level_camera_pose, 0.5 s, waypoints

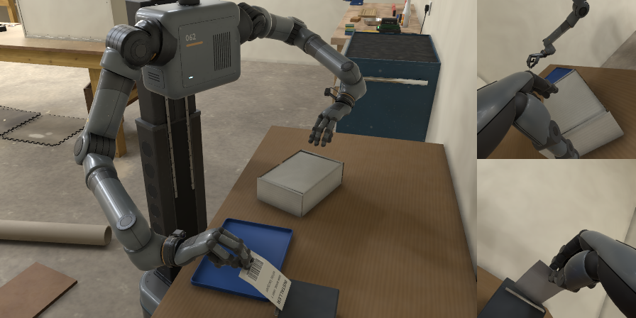R 1 594 667, 85 45 -27, 43 -89 -13, 0, tips 17 43 123, 24 55 124, 6 53 125, -14 42 56. L 268 605 1273, -23 94 -23, 58 33 75, 96, tips 17 13 122, 29 -104 124, 6 -107 125, -18 -107 121. Base. Camera 741, -1 47 88, 100 2 0
R500649417585545473543411487000t500500500i500500500m500500500r500500500 L567651568477594477558533575096t500500500i500500500m500500500r500500500 B500500500

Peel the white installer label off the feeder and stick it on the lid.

Rt503516493i499491496m500490495 Li500498500r500501500
